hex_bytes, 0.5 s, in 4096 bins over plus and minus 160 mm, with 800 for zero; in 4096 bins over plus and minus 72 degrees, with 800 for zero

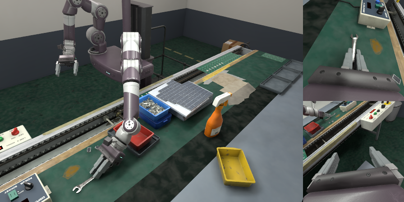R -486 592 1093, 10 50 -86, -99 7 -8, 94. L -185 684 478, -58 57 -58, -71 0 71, 12. Camera 1474, 2 58 82, 100 -4 0

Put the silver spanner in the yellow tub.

8018018048008008000009D17675F88897CF803FFF
